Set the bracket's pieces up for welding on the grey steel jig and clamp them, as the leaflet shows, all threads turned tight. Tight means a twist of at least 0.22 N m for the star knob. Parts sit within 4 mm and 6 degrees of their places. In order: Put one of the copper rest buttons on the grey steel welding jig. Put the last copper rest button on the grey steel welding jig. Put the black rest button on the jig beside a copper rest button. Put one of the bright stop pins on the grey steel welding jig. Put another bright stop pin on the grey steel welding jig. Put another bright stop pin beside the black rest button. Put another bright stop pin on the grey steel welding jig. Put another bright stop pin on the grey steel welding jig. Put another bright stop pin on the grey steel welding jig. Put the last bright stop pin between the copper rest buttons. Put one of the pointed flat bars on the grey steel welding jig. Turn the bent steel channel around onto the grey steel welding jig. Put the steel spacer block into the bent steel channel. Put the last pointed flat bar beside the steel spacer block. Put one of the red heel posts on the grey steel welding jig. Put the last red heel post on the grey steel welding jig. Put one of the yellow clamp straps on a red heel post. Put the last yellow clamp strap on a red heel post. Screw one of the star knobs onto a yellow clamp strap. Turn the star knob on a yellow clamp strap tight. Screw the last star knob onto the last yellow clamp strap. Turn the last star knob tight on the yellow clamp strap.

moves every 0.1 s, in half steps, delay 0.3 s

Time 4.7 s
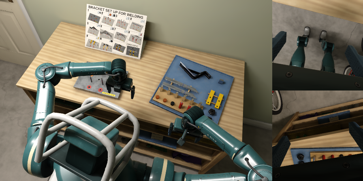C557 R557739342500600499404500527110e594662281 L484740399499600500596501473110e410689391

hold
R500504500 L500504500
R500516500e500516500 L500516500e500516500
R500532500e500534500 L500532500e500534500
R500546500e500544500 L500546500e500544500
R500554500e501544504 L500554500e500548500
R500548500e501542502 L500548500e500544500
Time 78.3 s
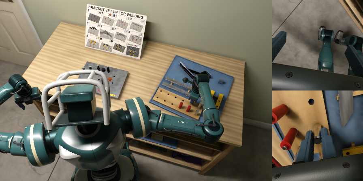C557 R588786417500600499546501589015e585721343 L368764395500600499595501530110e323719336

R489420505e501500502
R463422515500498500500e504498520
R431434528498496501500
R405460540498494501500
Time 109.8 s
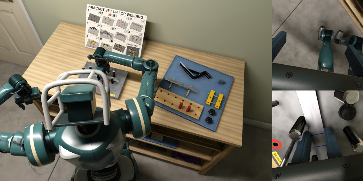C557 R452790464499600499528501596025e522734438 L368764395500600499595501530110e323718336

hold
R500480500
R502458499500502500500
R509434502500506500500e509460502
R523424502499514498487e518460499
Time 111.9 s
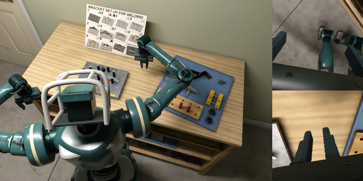C557 R520773471505600497598494479020e564726417 L368764395500600499595501530110e323718336

R596504510503562495500
R599504511503562495500
R597502512505562495500
R597502512505562495500
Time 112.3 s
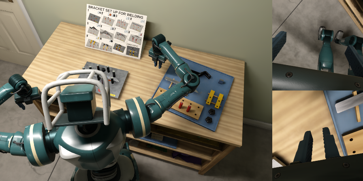C557 R541774473507600496577492437020e571726409 L368764395500600499595501530110e323718336

R598502509505562495500
R598504509504560493500
R599504511504562493500
R597502512507562494500e496494509
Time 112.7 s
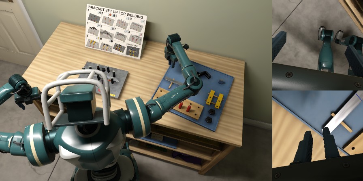C557 R563774475508600495539492408020e574726405 L368764395500600499595501530110e323718336

R595504510507560494500e493494512
R592508509506558492500e485498521
R578522511505550495500e479502527
R561534510505538495500
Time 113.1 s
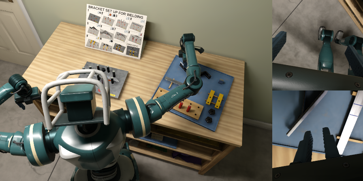C557 R584775477510599494492495400020e573725406 L368764395500600499595501530110e323718336

R537538506503522495500
R515536502501510498500
R502520501
R499506502
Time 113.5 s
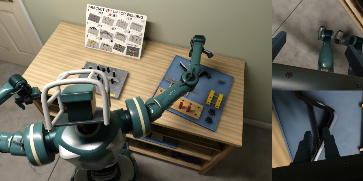C557 R600780479512599493459499409020e569726411 L368764395500600499595501530110e323718336

hold
hold
R500514500500498500500
R501528498500496500500
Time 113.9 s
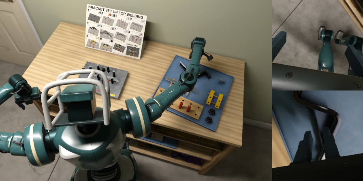C557 R601784479512599493456499410020e568727412 L368764395500600499595501530110e323718336

R503532497
R504532499
R504530499
R504526499
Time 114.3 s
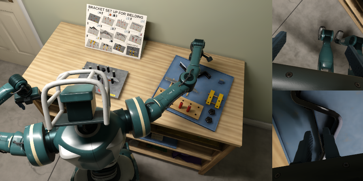C557 R601788479513599494458499409020e568728412 L368764395500600499595501530110e323718336

R503516497
hold
R500500500
hold
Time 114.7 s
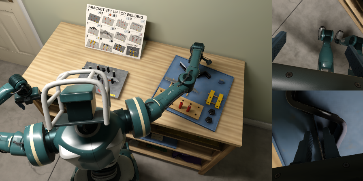C557 R602794479513599494458499409020e567731413 L368764395500600499595501530110e323718336

R500500500500500500480
hold
hold
hold
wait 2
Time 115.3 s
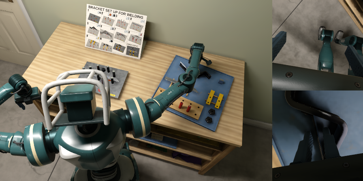C557 R602794479513599494458500409020e568731413 L368764395500600499595501530110e323718336

hold
hold
hold
hold
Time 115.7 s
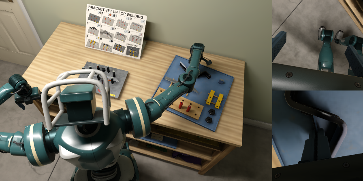C557 R602794478513599494458500409003e568731413 L368764395500600499595501530110e323718336

R500480500
R500456500
R498430501500498500500
R490416501500494500500
R466420499500480500500
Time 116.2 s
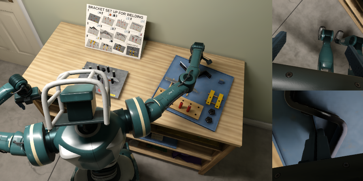C557 R602792478513599494458499409002e568731412 L368764395500600499595501530110e323718336

R445436497500464500500
R430462495500456500500
R424484495501452502500
R422496495501450502500
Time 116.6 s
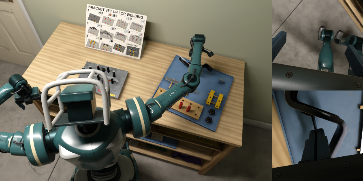C557 R597775478514599495468500405002e571725409 L368764395500600499595501530110e323718336

R422498497498450501500
R420498498498450501500
R420498496501450502500
R422498495501452502500
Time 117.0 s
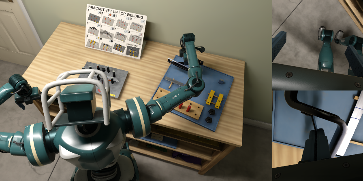C557 R581771477514599501504500400002e575725403 L368764395500600499595501530110e323718336

R422498495500452500500
R420498498500452500500
R422496497500452500500
R422496495500450500500
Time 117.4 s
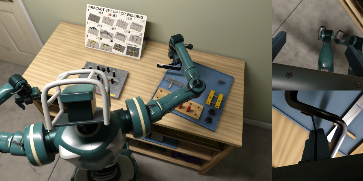C557 R564771477513599506541500409002e576725401 L368764395500600499595501530110e323718336

R421498493500450500500
R422498495498452501500e488494518 Le499500498
R422496495499452502500
R422494495501452502500
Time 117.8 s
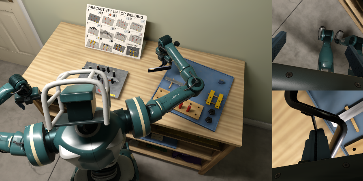C557 R546771476510599510572500431002e575725404 L368764395500600499595501530110e323718336

R422496495500452500500
R422498495500450500500
R419498494500450500500
R421496493500452500500
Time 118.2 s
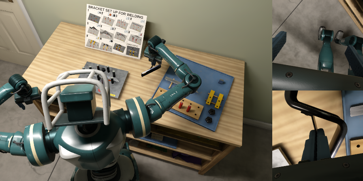C557 R529770475505599513592500461002e572724408 L368764395500600499595501530110e323718336

R421496493500452500500
R421496493500452500500
R419496494501450502500e468496532
R421496493501452502500e464496533
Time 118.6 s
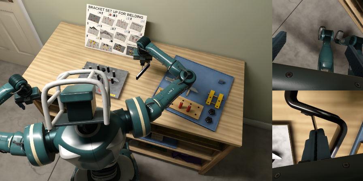C557 R512770474500599513600500498002e566725414 L368764395500600499595501530110e323718336

R421496493500452500500e460498534
R421498493500452500500e456500535
R421496493500450500500e455498532
R423496493500450500500e452498530
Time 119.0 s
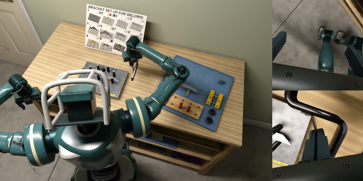C557 R494769473495599513594500535002e559725422 L368764395500600499595501530110e323718336

R421496493500452500500e449500531
R421498493500452500500e446500528
R423496493501452502500e445498526
R423496493501452502500e443498525
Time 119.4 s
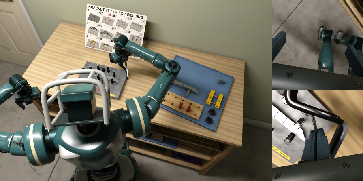C557 R477769471491599509574500568002e548724429 L368764395500600499595501530110e323718336

R425500492500454500500e441500521
R436504493502460499500e447502517
R448510494502466499500e458504512
R465518495500478500500e471504508
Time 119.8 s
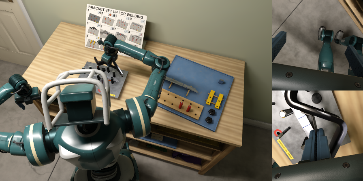C557 R460769470488599505544501590002e536724435 L368764395500600499595501530110e323718336

R479522498500488500500e484510502
R492514500501494502500e494506502
Re500504500
hold
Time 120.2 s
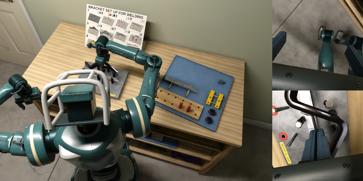C557 R450772469487599503524500597002e526725437 L368764395500600499595501530110e323718336

hold
R499508498499500498500
R501516498499500496500
R501518498
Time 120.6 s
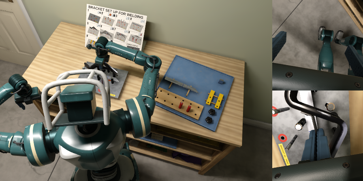C557 R449773469487599503522500598002e525726438 L368764395500600499595501530110e323718336

R500518500
R500524500
R500530500
R500532500
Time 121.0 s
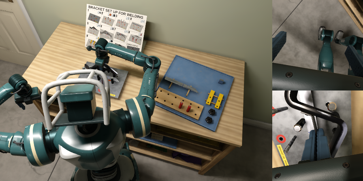C557 R449776469488599502522501598002e525727438 L368764395500600499595501530110e323718336

R501532502
R500526500
R500518500
R502506499502500499500
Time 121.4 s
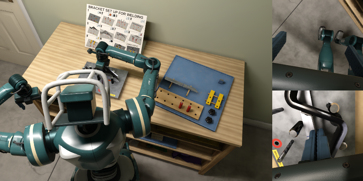C557 R449783469488599502522501598002e525730437 L368764395500600499595501530110e323718336

hold
hold
hold
R500504500499500498512
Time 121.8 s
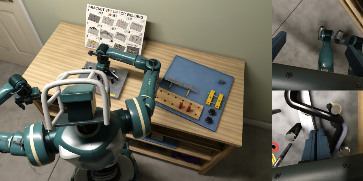C557 R449786469487599503522500598002e525732437 L368764395500600499595501530110e323718336

hold
hold
R500500500499500498500
hold
hold
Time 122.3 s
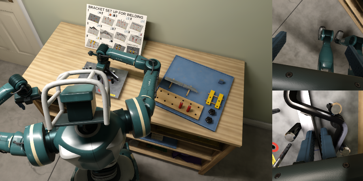C557 R450787469488599503522500598014e525732437 L368764395500600499595501530110e323718336

R500480500
R504458499500502500500
R518440499500506500500
R539434499499510498524
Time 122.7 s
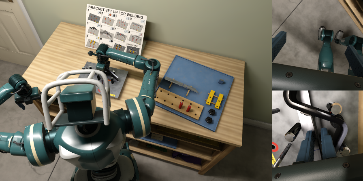C557 R450786469488599502522500597014e525732437 L368764395500600499595501530110e323718336

R576450497501520498500
R609476494501530498500
R625492493501534498500
R627500495503536495500
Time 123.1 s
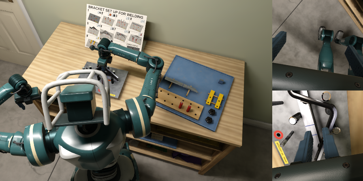C557 R456774468489599504528500596024e528727437 L368764395500600499595501530110e323718336

R627504493503536495500
R625504493503534497500e589492439
R627504495503534497500
R627502495503536497500
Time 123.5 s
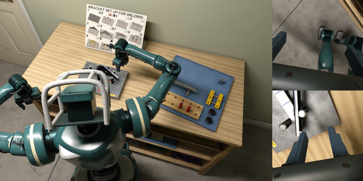C557 R483772467493599508552496585038e549726428 L368764395500600499595500530110e323718336

R627502493504536499500
R627502493504534499500
R627504495504534499500
R627504495506534498500
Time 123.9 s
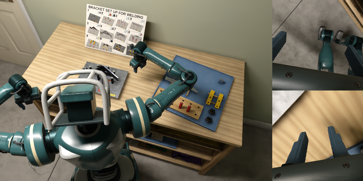C557 R510773465498599512573493568038e568725413 L368764395500600499595500530110e323718336

R627502493506534498500
R627502493506534500500
R626502495509534502500
R627502493508534500500
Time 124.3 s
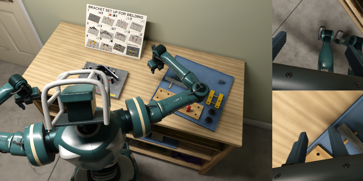C557 R539773464502599516588491547038e579725395 L368764395500600499595501530110e323718336

R625502493506534500500e514498448
R627502495507536502500e511502457
R626502495509534502500e508502462
R627502493509534502500e506502469
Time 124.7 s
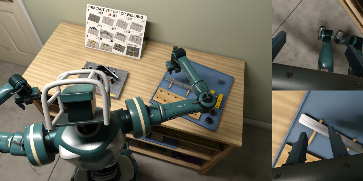C557 R566774462506598521597490522038e585723380 L368764395500600499595501530110e323718336

R627502493509534502500
R627502493509534504500
R625502493511534503500
R625502493511534503500
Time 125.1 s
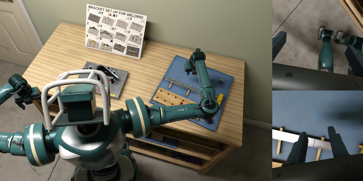C557 R594774460510596525600491495038e586724372 L368764395500600499595501530110e323718336

R623504494511532503500
R617510496511530503500
R595524498509524504500
R566538500505518503500
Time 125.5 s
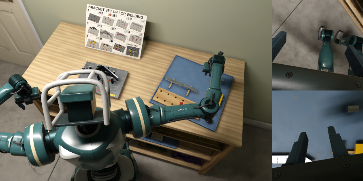C557 R622775459514595529595496470038e586724372 L368764395500600499595501530110e323718336

R537540500502510499500
R513534502501504498500
R502520501
hold
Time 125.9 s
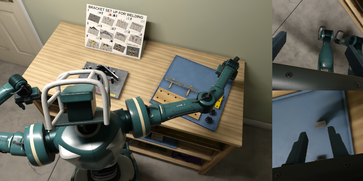C557 R641781457516593532589501454038e585724381 L368764395500600499595501530110e323718336

hold
hold
hold
hold
R499512504501498502500
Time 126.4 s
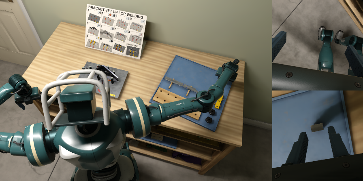C557 R641784458517593532588500453038e584725382 L368764395500600499595501530110e323718336

R502524508
R505528509500498500500
R505526509
R503526510
R505522509
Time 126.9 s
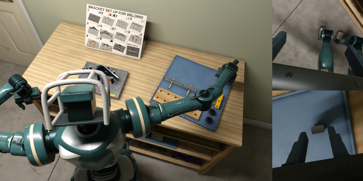C557 R642787459516593533589501454038e584725384 L368764395500600499595501530110e323718336

R504512505
R501504502
hold
hold
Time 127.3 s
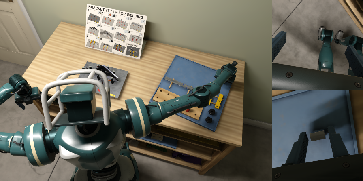C557 R643793461516593533589501454038e582727390 L368764395500600499595501530110e323718336

R500500500500500500462
hold
hold
hold
hold
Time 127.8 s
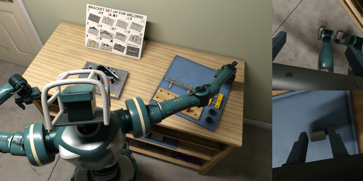C557 R643793461516593533589501455033e582727390 L368764395500600499595501530110e323718336

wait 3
R500480500
R500456500
R496432501
R488416501501500502500
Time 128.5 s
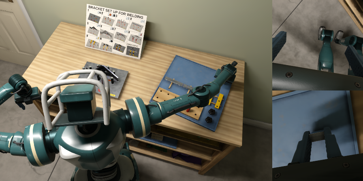C557 R643793461516593533589501454024e582727390 L368764395500600499595501530110e323718336

R460422499501498502500
R429438499e518504439 Le498500501
R402460501500498500500
R382484503500496500500
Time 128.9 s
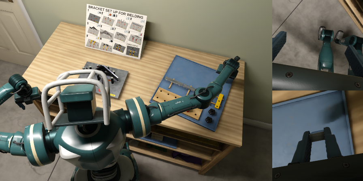C557 R641779461516593533589501455024e583725386 L368764395500600499595501530110e323718336

R373498501
R370500502501496502500
R365500501499494502500
R365500501499494502500e500500494
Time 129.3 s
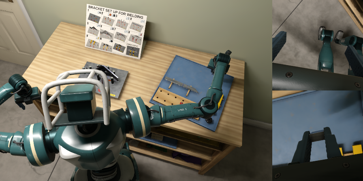C557 R622770461516593533590500456024e586726373 L368764395500600499595501530110e323718336

R363500502e498504507
R363500502499496502500e498502521
R365500501499494502500
R367502501
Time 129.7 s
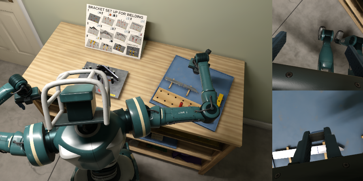C557 R594769461515593534591500459024e587725368 L368764395500600499595501530110e323718336

R365502501499496502500
R365500499498494501500
R365498499
R367498501500496500500
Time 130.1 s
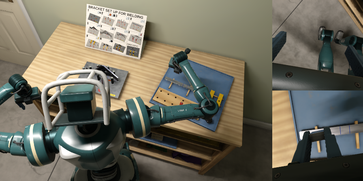C557 R565769462514593535592500461024e586725374 L368764395500600499595501530110e323718336

R370498502501496502500
R369498500501496502500e450494595 Le499500498
R367496501498496501500e436490602
R367496501500494500500e428488598
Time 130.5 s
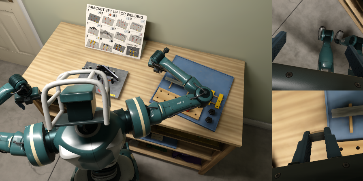C557 R536768462514593535593500464024e582724391 L368764395500600499595501530110e323718336

R369498500
R369496500500496500500
R369496500498496501500
R369498500501496502500
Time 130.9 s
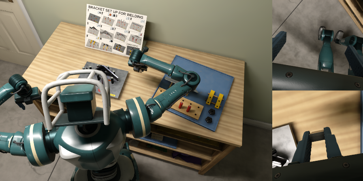C557 R507768462512593535595500467024e568723412 L368764395500600499595501530110e323719336

R371500500501496502500
R375504498500496500500e386496545
R398526500500496500500e404500529
R432550501
